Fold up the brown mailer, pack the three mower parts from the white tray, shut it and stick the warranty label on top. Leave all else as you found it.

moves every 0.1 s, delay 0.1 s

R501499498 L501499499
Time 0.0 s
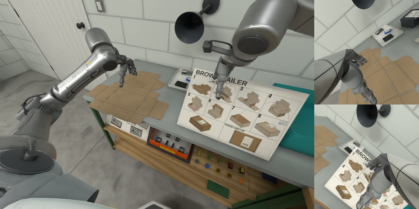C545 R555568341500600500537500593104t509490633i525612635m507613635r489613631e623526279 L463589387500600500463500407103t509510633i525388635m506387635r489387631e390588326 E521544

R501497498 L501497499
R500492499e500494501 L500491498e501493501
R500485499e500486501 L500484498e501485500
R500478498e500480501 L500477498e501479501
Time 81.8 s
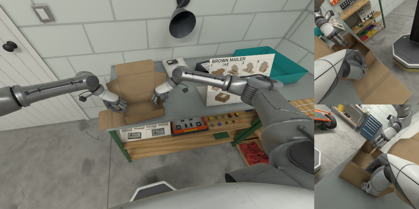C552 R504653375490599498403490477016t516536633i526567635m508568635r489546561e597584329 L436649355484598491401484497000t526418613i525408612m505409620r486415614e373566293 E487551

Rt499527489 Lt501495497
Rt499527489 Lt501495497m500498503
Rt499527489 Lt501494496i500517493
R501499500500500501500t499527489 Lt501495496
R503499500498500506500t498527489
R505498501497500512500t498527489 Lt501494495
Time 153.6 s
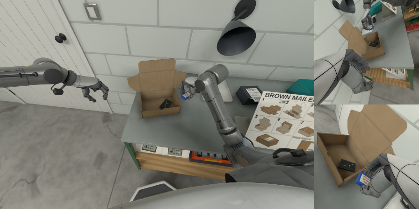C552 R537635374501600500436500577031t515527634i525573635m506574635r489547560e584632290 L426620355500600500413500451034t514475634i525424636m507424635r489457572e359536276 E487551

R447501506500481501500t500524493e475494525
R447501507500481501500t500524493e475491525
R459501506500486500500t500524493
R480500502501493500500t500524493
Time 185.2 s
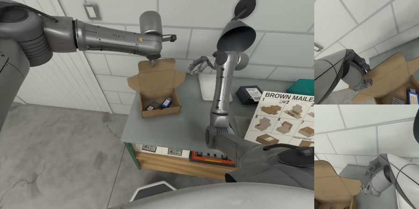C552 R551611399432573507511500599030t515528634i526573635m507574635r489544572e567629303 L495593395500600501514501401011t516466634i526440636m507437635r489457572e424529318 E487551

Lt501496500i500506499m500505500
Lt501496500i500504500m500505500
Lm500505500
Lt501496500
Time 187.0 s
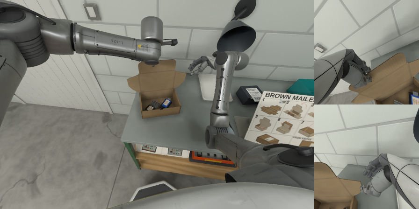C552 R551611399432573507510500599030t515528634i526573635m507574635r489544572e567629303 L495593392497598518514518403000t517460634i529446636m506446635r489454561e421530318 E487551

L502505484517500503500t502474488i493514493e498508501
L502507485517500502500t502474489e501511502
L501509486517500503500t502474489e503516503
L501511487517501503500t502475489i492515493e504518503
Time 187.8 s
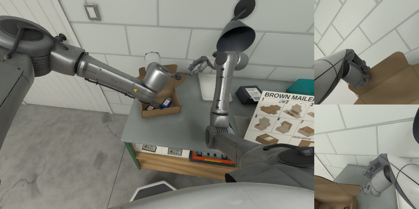C552 R551611399432573507510500599030t515528634i526573635m507574635r489544572e567629304 L497596384491578562512563423000t518457632i526444636m507444635r489453561e424540321 E487551

L500521493517500503500t502478490m499514492e514529503
Re500499502 L501521494517500503500t502479491e517528503
L501521495517500503500t502479490
L501518495517500503500t502477490i491515493m496513493e515533500
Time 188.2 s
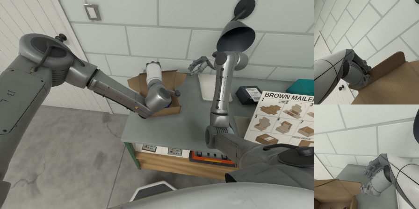C552 R551611399432573507511500599030t515528634i526573635m507574635r489544572e567629304 L497601381489559580509581442000t517457633i530444636m510443635r489453561e430550321 E487551

L500517495517500504500t502476489i492514494e508541497
L500517495517500504500t503476489e507543495
L499518497517500503500t502476489e509540494
L499518499517500503500t502476489e509541492
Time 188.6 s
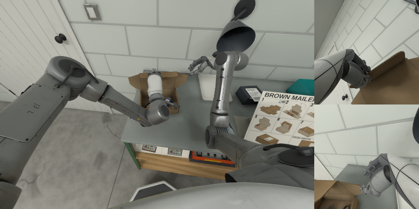C552 R551611399432573507511500599030t515528634i526573635m507574635r489544572e567629303 L497607379486532594505595468000t517457633i528443636m509443635r489453561e434566320 E487551

L499517500517500503500t502476489e508541490
L499515500514500503500t502475489e505538489
L499506500502500501500t502475489e494521493
L499495500489500499500t502475489e483502498
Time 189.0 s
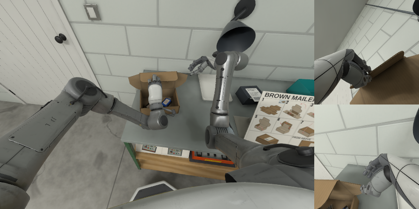C552 R551611399432573507511500599030t515528634i526573635m507574635r489544572e566629303 L497611379486514598503599487000t517458633i528443636m509443635r489453561e434580316 E487551

L499488500483500498500t503474488i494514494e478494500
L499487500482500498500t503474488e478496499
L499487501482500498500t502474488e478499497
L498487502482500497500t502474488e482494499
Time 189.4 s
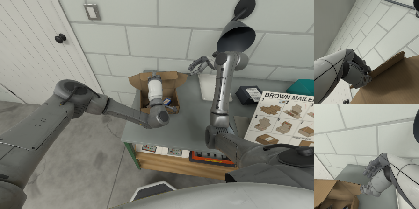C552 R551611399432573507510500599030t515528634i526573635m507574635r489544572e567629303 L497607380486536592506593465000t517458633i527444636m509443635r489453561e425577316 E487551

L498487503482500497500t502475488
L498487504482500498500t502475489
L498487505482500497500t502475489i496513495
L498488504484500497500t502475489
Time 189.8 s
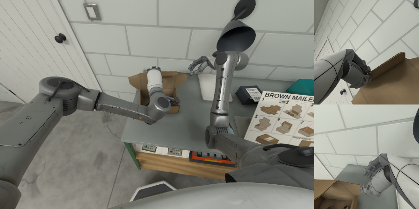C552 R551611399432573507510500599030t515528634i526573635m507574635r489544572e566629303 L497602381488559580509580441000t517458633i526444636m509443635r489453561e419572316 E487551

L498492502490500498500t502475489
Lt502475489m496514493
Lt501475489
Lt501475489
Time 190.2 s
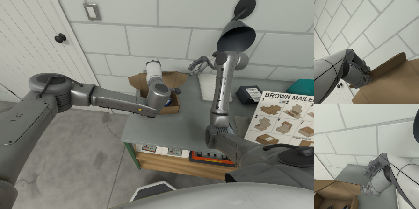C552 R551611399432573507511500599030t515528634i526573635m507574635r489544572e566629303 L497600382490569572510572432000t517458633i526444636m507443635r489453561e418570316 E487551

Lt501481492i498509497m499510495
Lt500493498i499503499m500503499
L499499499499500500500t500500499i500499500m501500500e500496501
Lt500501500i500499500m501499500
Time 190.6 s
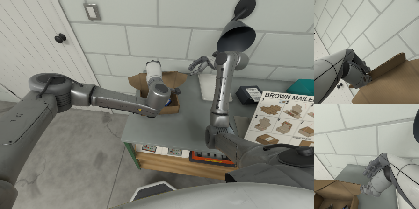C552 R551611399432573507511500599030t515528634i526573635m507574635r489544572e566629303 L497600382490569571510572431000t517459633i526443637m507442636r489453561e418570316 E487551

L499498499i500499500
L499498498499500500500t500500499m500499500
L499496497t500502499i499497499m500497499
L500486490497500499500t499507500i499492500m500491499r500501503
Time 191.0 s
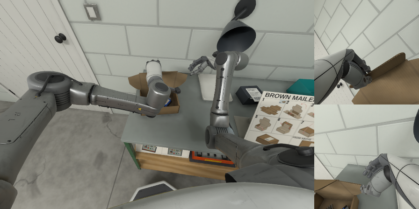C552 R551611399432573507510500599030t515528634i526573635m507574635r489544572e567629303 L497599381490570571510571431003t517460633i526441636m507440636r489453561e418569316 E487551

L498476483493501499500t498511501i500487500m500489499r500501506
L485479479489505499500t498512501i500488499m500489500r500501506e474482496
L471488478487509500500i500492499r500501506e456481489
L462496480486511500500t499503501r500502504e444484481
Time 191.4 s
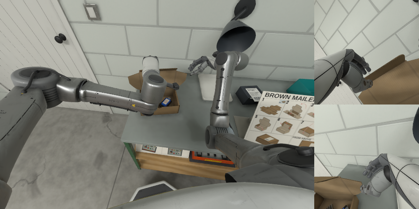C552 R551611399432573507510500599030t515528634i526573635m507574635r489544572e566629303 L489592372496581558503558419030t515474634i526427635m507427635r489455569e406563314 E487551

L459502482486512500500r500502503e442485475
L459503483486513500500t500498500r500501502e442481470
L460503484486512499500e447483467
L462505488487509495500t500499500e452487465
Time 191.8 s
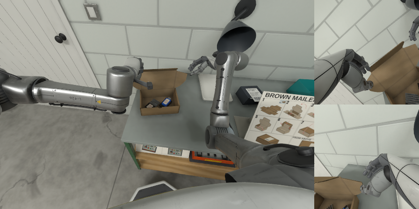C552 R551611399432573507510500599030t515528634i526573635m507574635r489544572e567629303 L473595365506591540488541409030t515472634i526426635m507427635r489457571e383556303 E487551

L464508495488505491500
L472510505490499488500
L480511512493493485500
L486510515495491484500
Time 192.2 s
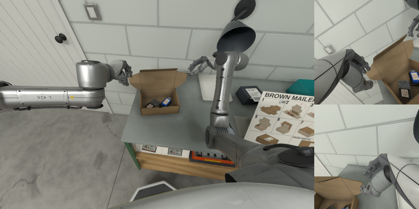C552 R551611399432573507511500599030t515528634i526573635m507574635r489544572e567629303 L463600368522593529498530405030t515472634i526426635m507427635r489457571e371556292 E487551

L487510515495491484500
L487511515495491484500
L486511514496491485500
L486511514496491485500e497515493
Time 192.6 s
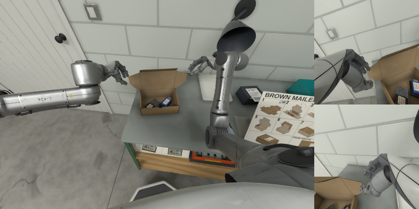C552 R551611399432573507511500599030t515528634i526573635m507574635r489544572e567629303 L458604375540588525517520404030t515472634i526426635m507427635r489457571e368564287 E487551

L487511514496490484500
L487511514495490484500
L487511514495491485500
L487511514496491485500
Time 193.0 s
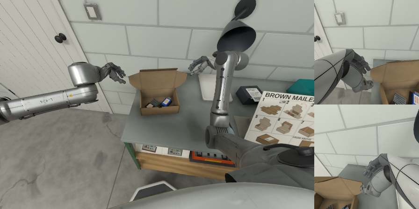C552 R551611399432573507511500599030t515528634i526573635m507574635r489544572e567629303 L454608381554580525531508405030t515472634i526426635m507427635r489457571e367571284 E487551

L488511513496491486500
L492506508498494491500
hold
hold
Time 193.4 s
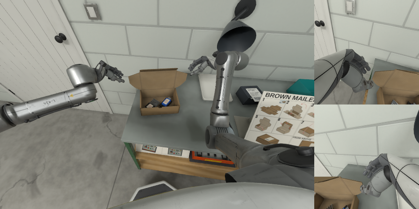C552 R551611399432573507511500599030t515528634i526573635m507574635r489544572e567629303 L451611385563573527540500408030t515472634i526426635m507427635r489457571e367576283 E487551

L501499498500500500500
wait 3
L500499499
L501499499
hold
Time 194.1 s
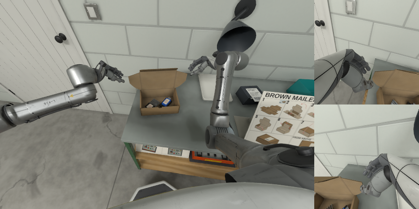C552 R551611399432573507511500599030t515528634i526573635m507574635r489544572e567629303 L451611385563573527540500408030t515472634i526426635m507427635r489457571e368576283 E487551

hold
hold
R491511498500505500500 L506505510500503500500
R483522498500509500500e487514481 L512511519501506500500
R478526500500507500500e495513480 L515515520501506500500
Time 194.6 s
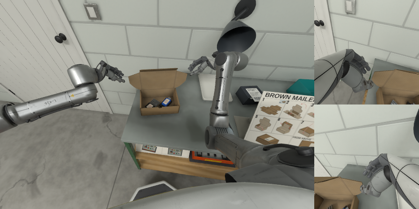C552 R548614399432573510515500599030t515528634i526573635m507574635r489544572e564632299 L453613388564573525537500407030t515472634i526426635m507427635r489457571e371577286 E487551

R480522501e503508486 L516516516500504501500
R488513500e504503493 L516516510500502501500
L515516506
L509510502
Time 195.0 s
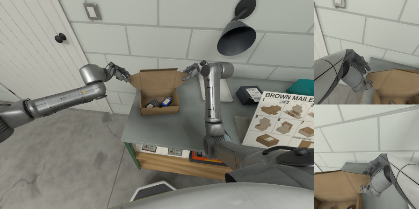C552 R542622400433573513519500598030t515528634i525573635m507574635r489544572e565634295 L460621394564573521532500405030t515472634i526426635m507427635r489457571e377581291 E487551

L503503500
hold
L500499498
hold
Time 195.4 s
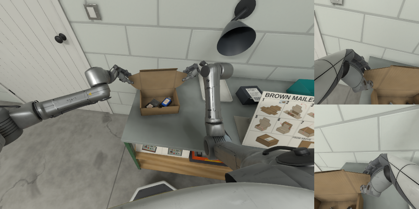C552 R542622400433573513519500598030t515528634i526573635m507574635r489544572e565634295 L461622394564573522532500405030t515472634i526426635m507427635r489457571e378582291 E487551

hold
Rt501504500i500497500m500497500 Lt501496500i500503500m500503500
Rt501505500i500495500m500495500 Lt501495500i500505500m500505500
Rt501505500i500495500m500495500 Lt501495500i500505500
Rt501504500i500495500m500495500 Lt501496500i500505500m500505500
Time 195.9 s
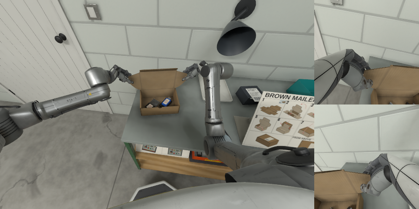C552 R542622400433573513519500598020t516533634i526568635m507569635r489544572e565634295 L461622394564573522532500405020t516467634i526431635m507431635r489457571e378582291 E487551

Rt501503500i500495500m500495500 Lt501496500i500505500m500505500
Rt501503500i500495500m500495500 Lt501496500i500505500m500505500
Rt501504500i500495500m500495500 Lt501496500i500505500m500505500
Ri500495500m500495500 Lt501496500i500505500m500505500
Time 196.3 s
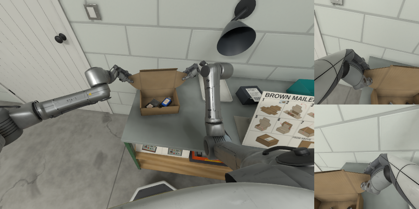C552 R542622400433573513519500598009t516537634i526562636m507563635r489544572e565634295 L461622394564573522532500405008t516462634i526437636m507438635r489457571e378582291 E487551

Rt501504500i500495500m500495500 Lt501496500i500505500m500505500
Rt501504500i500494500m500495500 Lt501496500i500506500m500505500
R500499499i500495500m500499500 Lt501496500i500506500m500501500
Rt500499500i500499499m500499499 Lt500496499i499502499m499502499
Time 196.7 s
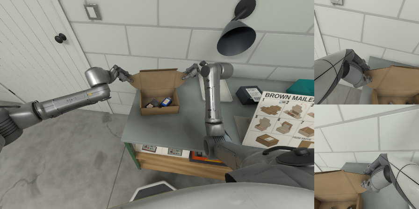C552 R542622400433573513519500598002t517540634i526556636m507560636r489544572e565634295 L461622394564573522532500405001t517460635i526443636m507441636r489457571e378582291 E487551

Rt500506498i499497498m500496497r500500499 Lt501490496i499503498m499505497r500499498
Rt501512495i498495497m500492496r500500497 Lt501484494i498505497m499509496r500500497
Rt501516494i498493497m499491496r500500497 Lt501485494m499509495r500500497
Rt501515495r500500497 Lt501485494i499506497m499510495r500500497
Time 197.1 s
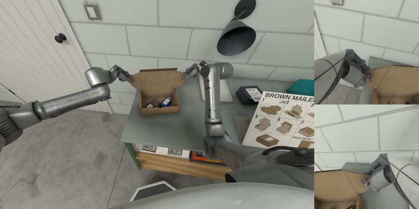C552 R542622400433573513519500598000t517542633i525555635m507558635r489544569e565634295 L461622394564573522532500405000t517458634i525444635m507441635r489456568e378582291 E487551

Rt501514495r500500497 Lt501485495r500500497
Rt501514495r500500497 Lt501485495r500500497
Rt501514495r500500497 Lt501485494r500499497
Rt501514495r500501497 Lt501485494r500499497
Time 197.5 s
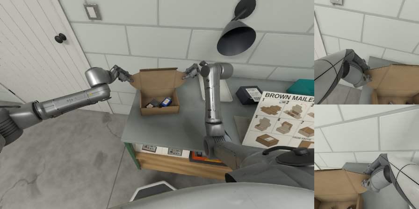C552 R542622400433573513519500598000t517542634i525555635m506558635r489544565e565634295 L461622394564573522532500405000t517458634i526444634m506442635r489456564e378582291 E487551

Rt501514495r500501497 Lt500485494r500499497
Rt500514495i499494498r500501497 Lt500485494i498505498r500499497
R500499498500502500500t500514495 L500499497500499499500t500485494
R499499490500508501500t500514495r500501498e498507489 L503499490501493498500t500485495r500499499
R497499482501514503500t500514495e498513477 L506500482502486497500t500485495r500499499
